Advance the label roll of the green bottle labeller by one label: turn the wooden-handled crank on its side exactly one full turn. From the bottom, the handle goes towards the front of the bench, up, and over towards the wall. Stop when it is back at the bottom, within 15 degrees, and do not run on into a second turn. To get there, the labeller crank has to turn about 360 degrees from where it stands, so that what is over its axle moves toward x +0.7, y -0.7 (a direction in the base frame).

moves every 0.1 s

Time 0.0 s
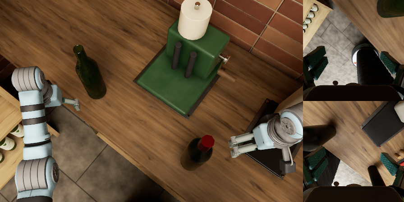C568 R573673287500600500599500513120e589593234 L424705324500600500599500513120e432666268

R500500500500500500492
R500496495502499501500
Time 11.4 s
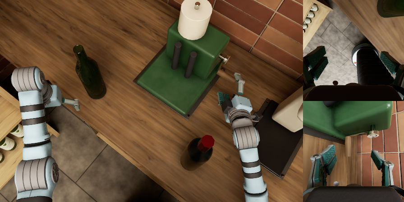C568 R572706347504542590530413539085e580705241 L424705324500600500599500513120e432666268

hold
hold
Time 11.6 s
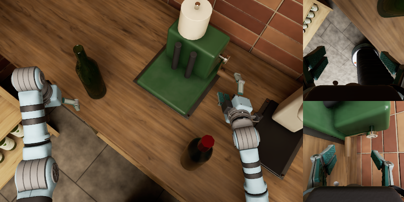C568 R572706347504543590530413540085e581705241 L424705324500600500599500513120e432666268

hold
hold
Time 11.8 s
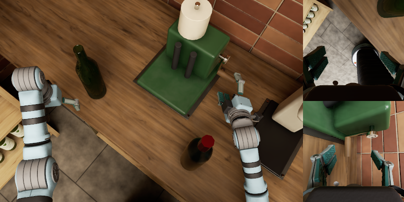C568 R572706347504543590530413540086e581705241 L424705324500600500599500513120e432666268

hold
hold
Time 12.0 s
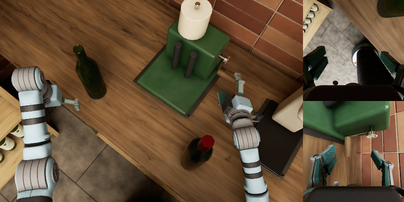C568 R572706347504542590530413540086e581705241 L424705324500600500599500513120e432666268

hold
hold
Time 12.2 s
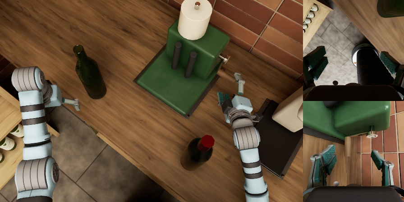C568 R572706347504542590530413540085e581705241 L424705324500600500599500513120e432666268

hold
hold
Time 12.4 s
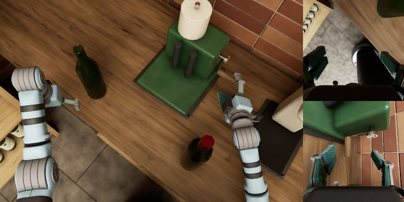C568 R572706347504543590530413540085e581705241 L424705324500600500599500513120e432666268

done
